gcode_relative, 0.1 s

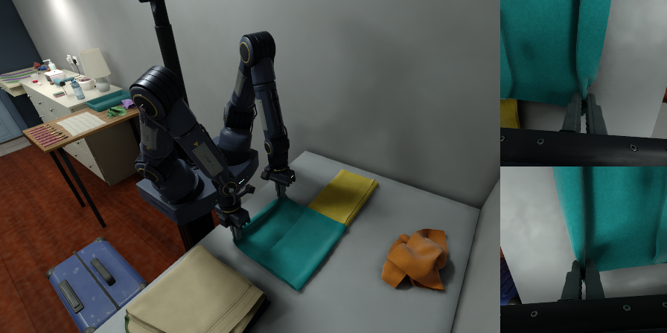R 330 -141 888, 7 0 -100, 100 -3 7, 5. L 336 112 888, 7 0 -100, -100 3 -7, 6. Base. Camera 798 -542 1600, -56 59 -58, 76 64 -8

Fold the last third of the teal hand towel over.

T1 G91 G1 X4.4 Y-0.2 Z9.5 A0.0 B0.5 C0.0 S3.6
T2 G91 G1 X4.9 Y0.0 Z9.5 A0.2 B0.7 C0.0 S4.2
